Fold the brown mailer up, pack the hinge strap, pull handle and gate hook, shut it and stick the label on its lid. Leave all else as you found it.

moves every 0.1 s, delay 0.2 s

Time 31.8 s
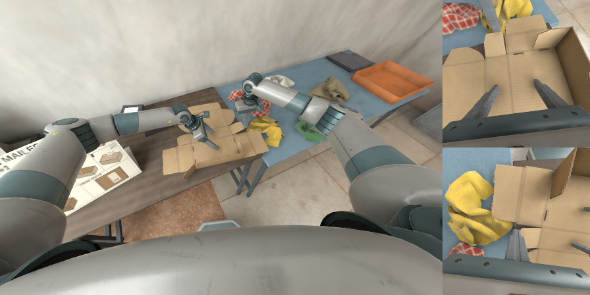C557 R532657390501600500403501475000e594587334 L490664370549586513525500403099e387586316 E494557

R461487492498500507500
R459495492497500513500
R460500493496500517500
R462509493496500518500
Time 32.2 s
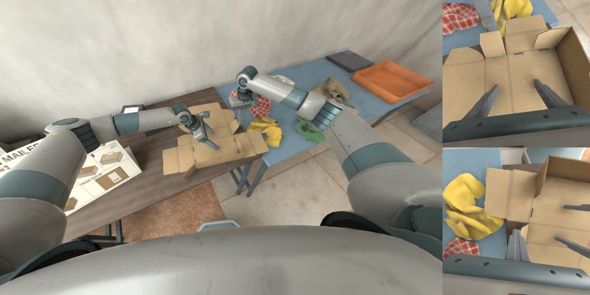C557 R522650388499600499403498475000e590585336 L490664370549586513525500403099e388586316 E494557

R466517495496500516500
R472525496497500512500
R478529498498500509500 L498509497500502502497
R483529498 L492498497501508504500
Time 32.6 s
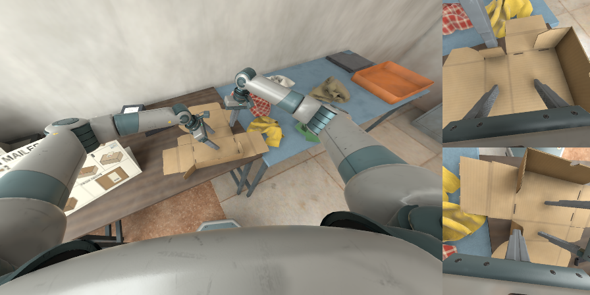C557 R510652386481598495405481476000e588590335 L490664370549586513525500403099e388586316 E494557

R488527500 L484487498503516507482
R493524500 L472482499505526510500
R495520500 L464480499507533511484
R497513499 L458487496508538513500
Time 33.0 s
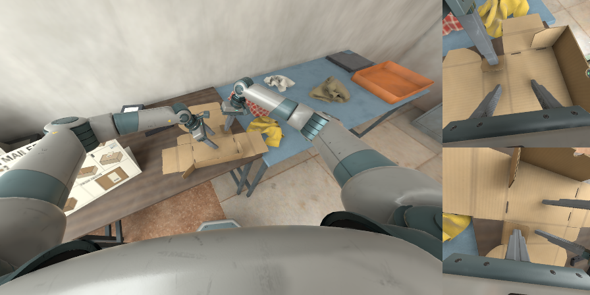C557 R504661385474596493407473476000e584596332 L488663369548587510519501402080e387584316 E494557

L455495495508540513483
R499508498 L453502495507541513500
L452504496507540513484e496483503
L452505496507540513500e496483503
